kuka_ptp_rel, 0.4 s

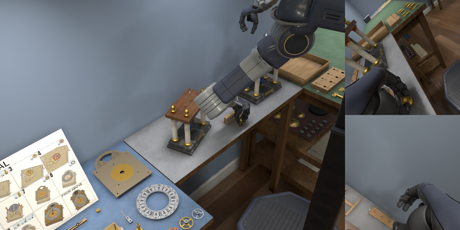R joints 75 85 -106 120 42 -62 70, 444 -282 1133, 0 0 -100, 98 -18 0, 28, tips 15 25 125, 24 68 125, 6 68 125, -10 40 66, -21 39 59. L joints 34 44 -119 73 87 -34 -68, 316 -1 851, 0 0 -100, 21 98 0, 11, tips 15 -32 124, 24 -58 126, 6 -59 125, -10 -40 64, -21 -39 58. Torso joints 795. Base. Camera -210 1108 1889, 49 -60 -63, -80 -59 -7

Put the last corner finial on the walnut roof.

R: GRIP(27.7)
L: PTP_REL {A1 2.11, A2 3.07, A3 -0.64, A4 5.38, A5 -3.03, A6 -0.16, A7 7.29}
L: GRIP(0.0)
L: SET_thumb({thumb_x 1.1, thumb_y -1.6, thumb_z -0.4})
L: SET_index({index_x -0.2, index_y 1.7, index_z -0.6})
L: SET_middle({middle_x 0.1, middle_y 2.7, middle_z -1.1})
L: SET_ring({ring_x 0.1, ring_y 0.1, ring_z -3.3})
L: SET_little({little_x -0.4, little_y -0.6, little_z -2.5})
